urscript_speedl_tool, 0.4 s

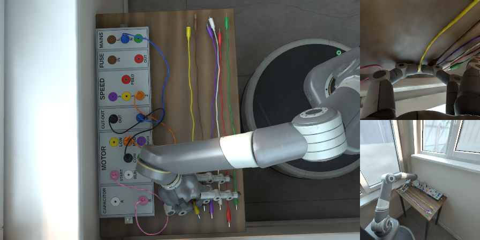R 28 1364 -94, 37 82 -44, 89 -17 43, 5, tips 0 -16 157, 30 121 160, 0 12 159, -30 124 157. Base. Camera 1373, -1 99 12, 100 1 0

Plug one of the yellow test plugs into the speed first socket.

speedl(in_tool([-0.042, 0.013, -0.063, 0.00, 0.00, 0.00]), a=5)
rq_move(255)
set_thumb([0.000, 0.011, -0.002])
set_index([0.000, -0.019, 0.014])
set_middle([0.000, -0.012, -0.003])
set_ring([0.000, -0.025, 0.018])
set_base([0.000, 0.000, 0.000])
